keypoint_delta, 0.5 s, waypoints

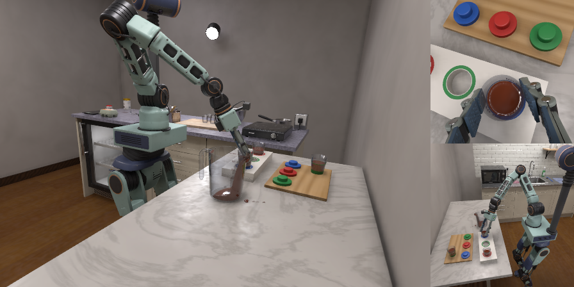R 128 265 886, 50 86 8, 15 0 -99, 58. Base. Camera 351, 1 25 97, 100 -4 0

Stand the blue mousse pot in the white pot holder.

R500515500497500521503500478 B500500500
